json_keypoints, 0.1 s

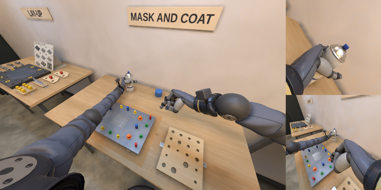R 428 33 275, -16 64 -75, 89 43 17, 0, tips 21 44 80, 17 47 124, 6 43 75, -10 40 66, -23 39 59. L 833 349 118, 78 -62 -4, -62 -78 -3, 83, tips 15 3 124, 21 -97 125, 4 -94 125, -13 -94 122, -28 -99 105. Base. Head 18 41. Camera 130 26 594, 71 23 -66, 31 -95 0
{"right": {"points": [447.9, -43.6, 365.7, 419.4, 28.5, 273.5, 437.1, 37.1, 277.0], "thumb": [21.4, 44.1, 80.2], "index": [17.4, 46.8, 124.2], "middle": [6.2, 43.3, 74.7], "ring": [-10.3, 40.2, 66.1], "little": [-22.6, 39.2, 59.5]}, "left": {"points": [739.3, 423.0, 122.3, 801.0, 308.1, 116.1, 865.3, 388.9, 119.7], "thumb": [14.8, 3.0, 124.3], "index": [21.1, -96.7, 125.0], "middle": [3.8, -94.0, 124.9], "ring": [-12.6, -94.1, 121.8], "little": [-27.8, -98.8, 105.2]}, "base": [0.0, 0.0, 0.000], "head": [0.311, 0.721]}

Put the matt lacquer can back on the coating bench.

{"right": {"thumb": [21.4, 44.3, 79.9], "index": [16.7, 48.0, 124.9], "middle": [6.2, 43.3, 74.6], "ring": [-10.3, 40.2, 66.0], "little": [-22.5, 39.2, 59.4]}, "left": {"points": [736.1, 425.1, 122.1, 799.0, 311.5, 116.0, 861.2, 389.7, 119.3], "thumb": [15.1, 0.6, 124.7], "index": [21.2, -94.5, 125.4], "middle": [3.9, -93.6, 125.0], "ring": [-12.6, -94.5, 121.7], "little": [-27.6, -96.4, 106.2]}, "base": [0.1, 0.0, 0.000]}
